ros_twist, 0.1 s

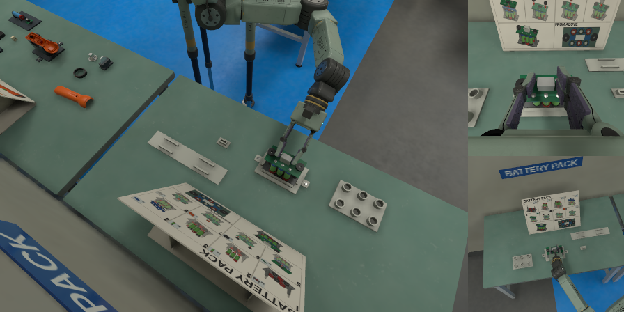R 750 290 112, 74 -38 -55, -46 -89 -1, 39. Base. Camera 1083 181 757, -44 -6 -90, -10 100 -3

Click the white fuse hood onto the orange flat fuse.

twist: {linear: {x: -0.114, y: 0.059, z: 0.124}, angular: {x: 0.00, y: 0.00, z: 0.00}}
gripper: {position: 0.079}
cmd_vel: {linear: {x: 0.000, y: 0.000}, angular: {z: 0.00}}
